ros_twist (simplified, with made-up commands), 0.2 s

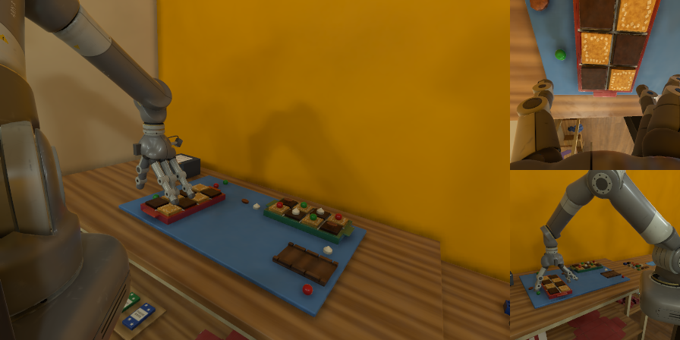R 605 -20 83, -3 -2 -100, -65 -76 4, 152, tips 0 -89 177, 30 123 158, 0 88 179, -30 123 159. Base. Camera -200 -232 437, 94 -10 -32, -8 -99 9

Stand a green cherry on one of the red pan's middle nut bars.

twist: {linear: {x: 0.000, y: 0.000, z: 0.000}, angular: {x: 0.00, y: 0.00, z: 0.00}}
gripper: {position: 0.152}
thumb: {thumb_x: 0.000, thumb_y: -0.008, thumb_z: -0.001}
index: {index_x: 0.000, index_y: 0.000, index_z: 0.000}
middle: {middle_x: 0.000, middle_y: 0.000, middle_z: 0.000}
ring: {ring_x: 0.000, ring_y: 0.000, ring_z: 0.000}
cmd_vel: {linear: {x: 0.000, y: 0.000}, angular: {z: 0.00}}
